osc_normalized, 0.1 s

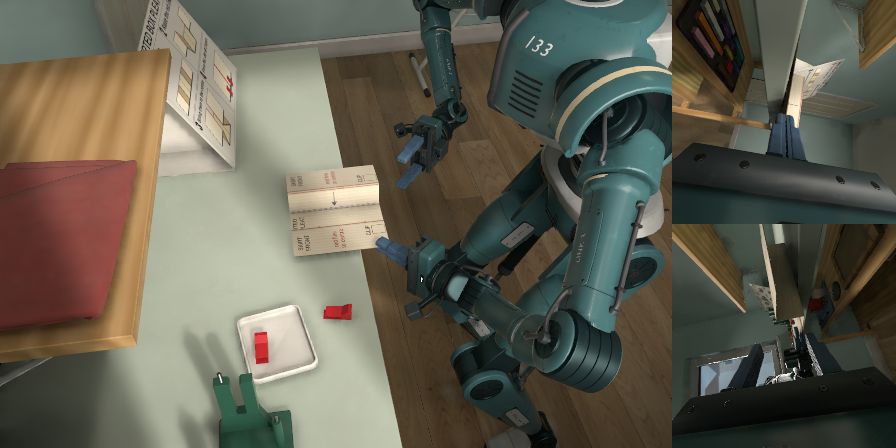R 287 -91 43, 64 76 -4, -2 -4 -100, 60. L 356 75 6, 66 -75 -4, 0 -5 100, 0. Base. Camera 505 904 869, -5 -72 -69, -99 12 -4

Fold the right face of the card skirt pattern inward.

[-0.004, 0.037, 0.052, 0.003, 0.010, 0.059, -0.09, 0.000, 0.000, 0.000, 0.000, 0.000, 0.000, 1.00, 0.000, 0.000, 0.000]
